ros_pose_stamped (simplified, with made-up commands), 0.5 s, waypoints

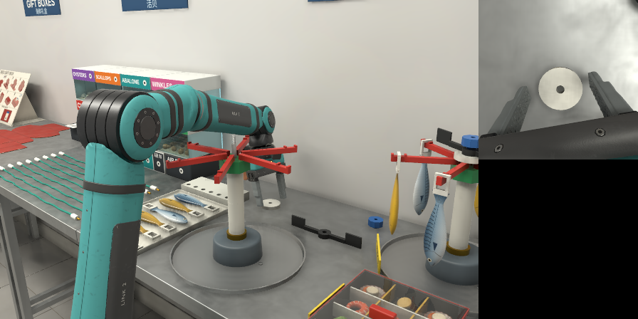R 641 341 26, 5 -26 -97, -99 -17 0, 76. Base. Camera 40 -677 528, 42 85 -31, 89 -45 -3
pose: {position: {x: 0.6408, y: 0.3408, z: 0.0257}, orientation: {x: 0.758, y: -0.639, z: 0.101, w: 0.085}}
gripper: {position: 0.0761}
base: {forward: 0.0000, left: 0.0000, turn_left: 0.000}

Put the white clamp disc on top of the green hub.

pose: {position: {x: 0.6399, y: 0.3406, z: 0.0153}, orientation: {x: 0.760, y: -0.636, z: 0.102, w: 0.084}}
gripper: {position: 0.0361}
